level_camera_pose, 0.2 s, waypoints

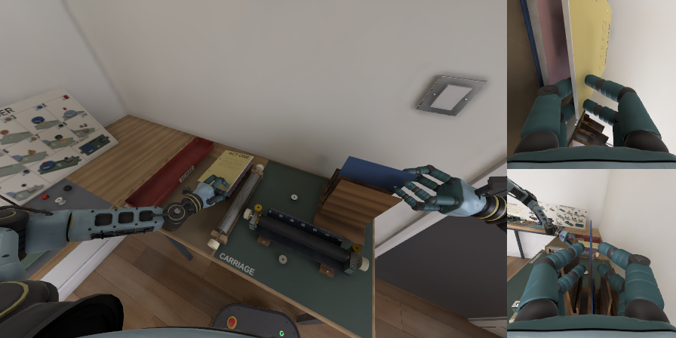R 372 337 265, -90 0 44, 43 -17 89, 18, tips 18 -17 131, 19 17 131, -19 17 131, -19 -17 131. L -112 523 412, 53 29 80, 1 -94 34, 0, tips 19 -2 126, 19 -17 134, -19 -18 135, -19 -6 120. Base. Camera 586, 0 74 68, 100 0 0
R593584316410500544543483589018t500500500i500500500m500500500r500500500 L472631353553529580501406534000t500500500i500500500m500500500r500500500 B500500500

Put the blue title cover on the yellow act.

R593584316410500544543483589006t500506500i500494500m500494500r500504500 L472631353553529580501406533000t500496498i500512496m500514496r500493496
